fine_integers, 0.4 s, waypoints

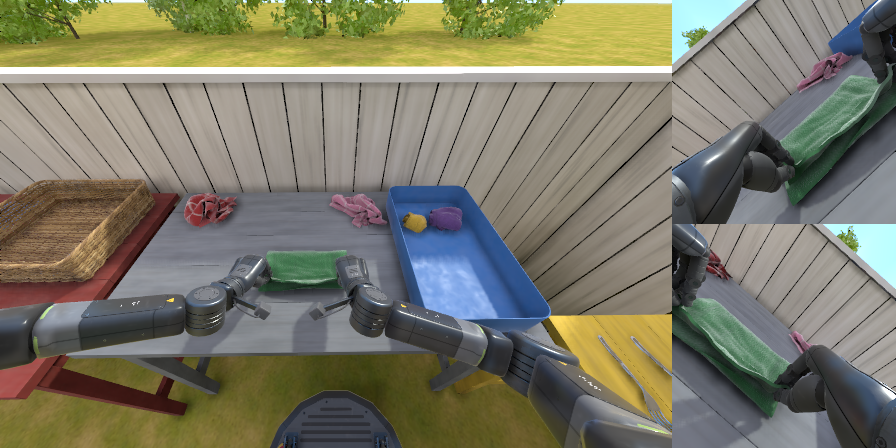R 440 -17 823, 36 7 -93, 91 19 37, 0, tips 15 39 125, 22 51 126, 6 51 126, -12 47 122, -28 49 109. L 441 200 824, 36 -8 -93, -91 19 -37, 0, tips 16 -39 125, 22 -52 126, 3 -48 124, -13 -47 122, -28 -49 110. Base. Head 0 43. Camera 93 1 1387, 70 0 -71, 0 -100 0
43952,-1676,82276,18173,22253,4250,0,1498,3949,12550,2243,5128,12600,600,5084,12596,-1241,4684,12171,-2765,4881,10930,44115,20029,82362,-18102,22293,-4270,0,1569,-3878,12460,2155,-5215,12622,339,-4817,12405,-1295,-4741,12165,-2758,-4884,10953,0,0,0,-4,7496

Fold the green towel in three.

43706,-1714,81983,18118,22196,4307,0,1979,7828,10480,1822,2848,11505,513,3973,11993,-1240,4704,12169,-2774,4958,10924,43853,20083,82039,-18068,22262,-4295,0,1996,-7398,10617,1869,-2971,11568,487,-4050,11990,-1294,-4811,12163,-2749,-4924,10952,-1,-15,1,-2,7496
